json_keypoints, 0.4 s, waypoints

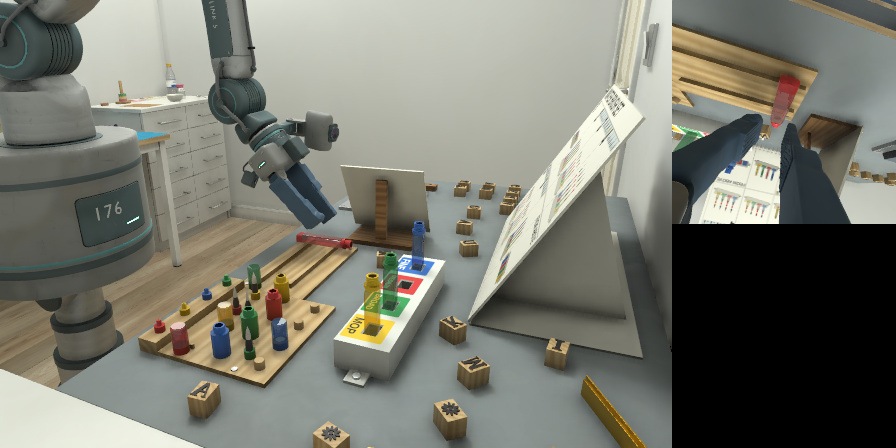R 554 101 65, 65 0 -76, 0 100 1, 28. Base. Camera 915 -613 336, -40 85 -34, 91 42 -2
{"arm": {"points": [476.7, 100.5, 156.0, 554.4, 76.8, 64.5, 554.6, 124.7, 64.8]}, "base": [0.0, 0.0, 0.000]}

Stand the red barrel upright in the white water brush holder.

{"arm": {"points": [479.8, 99.9, 148.0, 557.4, 76.2, 56.4, 557.6, 124.1, 56.7]}, "base": [0.2, -0.2, 0.000]}
